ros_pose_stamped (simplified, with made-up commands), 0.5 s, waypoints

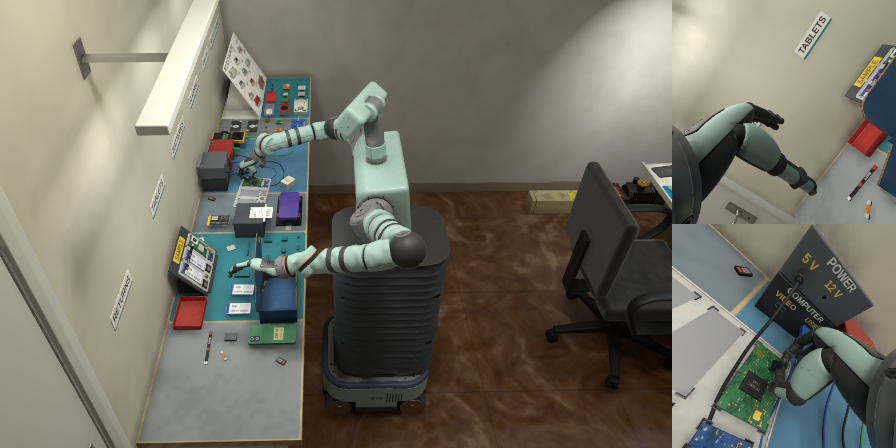R 537 -439 6, -1 5 -100, 98 -19 -2, 2, tips 15 28 90, 17 48 91, 6 38 53. L 423 395 275, 56 5 -83, -82 17 -55, 81, tips 13 10 103, 18 -89 104, 3 -89 105. Base. Camera 186 1482 1450, -1 -75 -66, -100 1 0
right_pose: {position: {x: 0.5367, y: -0.4392, z: 0.0063}, orientation: {x: -0.771, y: -0.636, z: -0.012, w: 0.020}}
right_gripper: {position: 0.0025}
right_thumb: {thumb_x: 0.0148, thumb_y: 0.0277, thumb_z: 0.0898}
right_index: {index_x: 0.0166, index_y: 0.0478, index_z: 0.0909}
right_middle: {middle_x: 0.0056, middle_y: 0.0378, middle_z: 0.0531}
left_pose: {position: {x: 0.4234, y: 0.3953, z: 0.2752}, orientation: {x: -0.620, y: 0.727, z: -0.169, w: 0.242}}
left_gripper: {position: 0.0806}
left_thumb: {thumb_x: 0.0127, thumb_y: 0.0103, thumb_z: 0.1033}
left_index: {index_x: 0.0178, index_y: -0.0890, index_z: 0.1043}
left_middle: {middle_x: 0.0034, middle_y: -0.0895, middle_z: 0.1053}
base: {forward: 0.0000, left: 0.0000, turn_left: 0.000}

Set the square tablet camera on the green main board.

right_pose: {position: {x: 0.5369, y: -0.4389, z: 0.0074}, orientation: {x: -0.772, y: -0.636, z: -0.012, w: 0.021}}
right_gripper: {position: 0.0000}
right_thumb: {thumb_x: 0.0158, thumb_y: 0.0359, thumb_z: 0.0874}
right_index: {index_x: 0.0173, index_y: 0.0397, index_z: 0.0867}
right_middle: {middle_x: 0.0056, middle_y: 0.0379, middle_z: 0.0531}
left_pose: {position: {x: 0.4236, y: 0.3943, z: 0.2759}, orientation: {x: -0.620, y: 0.727, z: -0.169, w: 0.242}}
base: {forward: 0.0000, left: -0.0001, turn_left: 0.000}
